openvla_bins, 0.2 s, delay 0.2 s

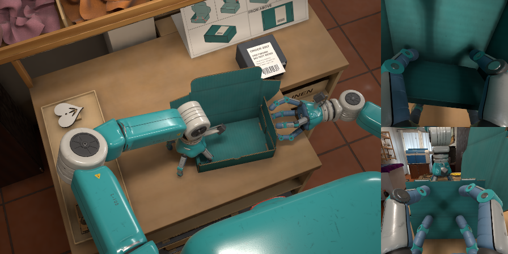R 231 -15 1205, -98 20 -7, -13 -28 95, 63, tips 0 -39 123, 39 0 123, 0 37 123, -38 0 123. L -4 80 1249, -4 46 89, 91 38 -15, 103, tips 0 58 123, 59 0 123, 0 -58 123, -59 0 123. Base. Camera 1168, -2 -45 -89

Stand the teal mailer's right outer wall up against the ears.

128 128 128 128 128 128 131 128 128 128 128 128 128 128 128 128 127 128 128 128 128 128 128 128 128 221 128 128 128 128 128 128 128 128 128 128 128 128 128 128 128
